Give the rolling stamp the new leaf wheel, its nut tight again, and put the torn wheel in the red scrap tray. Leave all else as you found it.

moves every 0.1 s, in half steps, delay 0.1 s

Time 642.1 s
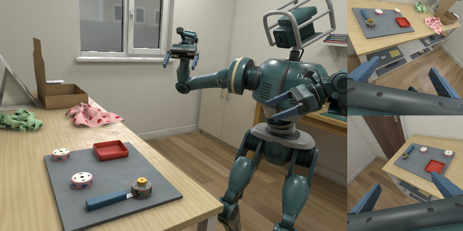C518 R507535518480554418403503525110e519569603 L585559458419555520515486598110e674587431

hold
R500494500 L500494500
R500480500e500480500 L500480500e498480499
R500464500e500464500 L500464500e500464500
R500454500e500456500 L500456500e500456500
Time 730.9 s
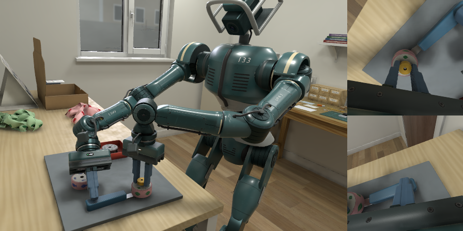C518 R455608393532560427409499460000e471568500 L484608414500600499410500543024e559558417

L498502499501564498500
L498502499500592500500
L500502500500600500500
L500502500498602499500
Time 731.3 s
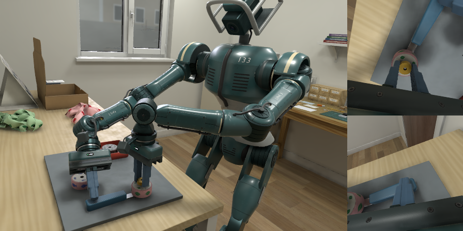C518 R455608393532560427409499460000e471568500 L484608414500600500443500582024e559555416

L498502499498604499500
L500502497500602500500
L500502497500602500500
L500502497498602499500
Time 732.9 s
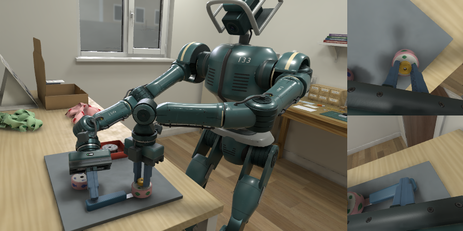C518 R455608393532560427409499460000e471568500 L485609414500600500577500436025e559548413

L499502502500526500505
L499502502500508500500
hold
hold
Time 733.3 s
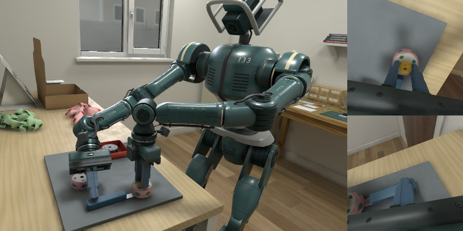C518 R455608393532560427409499460000e471568500 L484609414500600499559499419026e559548413

hold
hold
R498492506504500501540 L499500502502500501540
R497468510504500501540 L499496502502500501540
R490446525500500500540 L501476498500500500535
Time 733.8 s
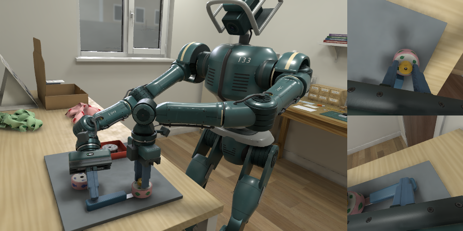C518 R455606394532561428409500460004e469567502 L484609414500600500558500419039e560548413

R486442550500500500540 L503450500499498502500e506486492
R480454571501500498540e462516572 L514434501498494506500e527482475
R479466578501498498533 L533434503496486515500
R481474576 L553442504491478524500
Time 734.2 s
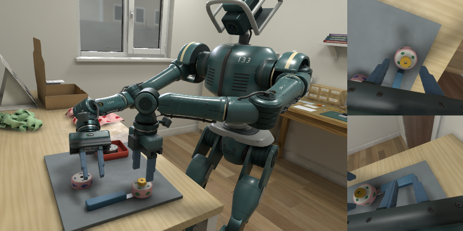C518 R451595406532562428408500460040e460570517 L487597414496600498561501421070e566544407

R484476569 L568452508491472528500
R486482553 L572460508491470531500
R489486537498500499500 L569464509492472529500
R494492521 L555472508493478522500
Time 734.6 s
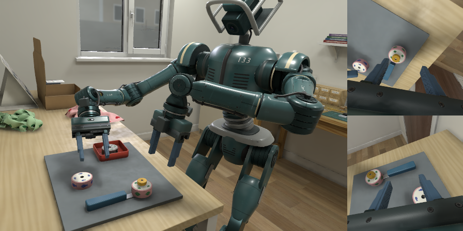C518 R448590419532562428409500459059e456571529 L501587416475596488575511435070e588543398

R499498507 L538482504495484516500
L520492500498490509500
hold
hold
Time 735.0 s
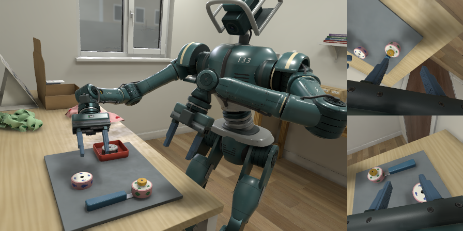C518 R448590421532561428409500459059e456571530 L508583416467592482580517442070e595543396

hold
hold
hold
hold
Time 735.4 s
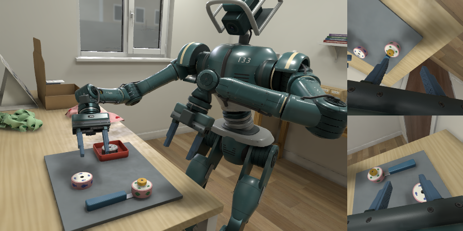C518 R448590421532561428409500459059e456571529 L508583416467593482580517442070e594543396

hold
hold
hold
hold
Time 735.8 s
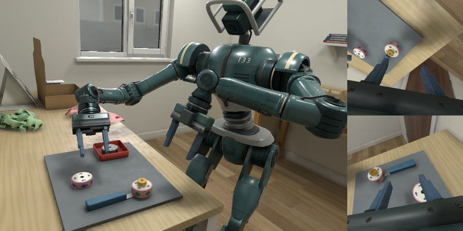C518 R448590421532561428409500459059e456571529 L508583416467593482580517442070e594543396

hold
